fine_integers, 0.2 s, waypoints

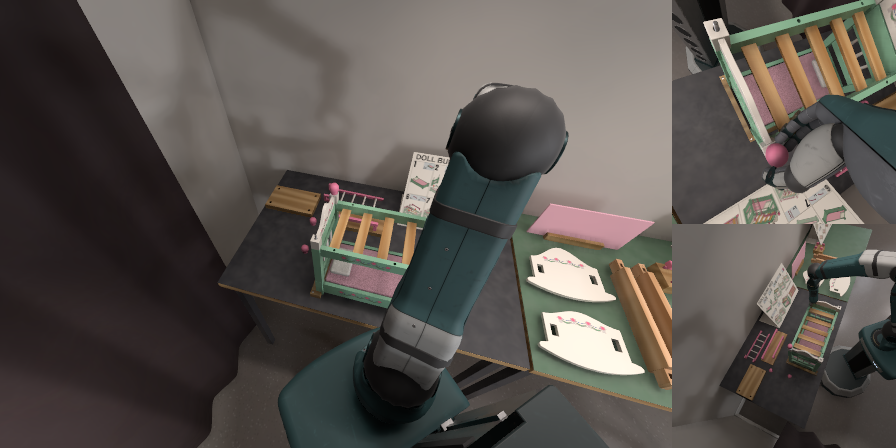R 317 -395 340, -19 -57 -80, 25 76 -60, 33, tips 15 23 124, 21 71 125, 4 71 125. Base. Camera 9 138 895, 57 -29 -77, -45 -89 0
31721,-39513,34031,-4619,-28500,9554,3311,1452,2290,12425,2125,7101,12526,427,7100,12550,0,0,0

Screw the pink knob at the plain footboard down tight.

31562,-39542,34124,3071,-30269,10142,3326,1460,2268,12427,2124,7114,12528,448,7087,12548,-1,-1,1
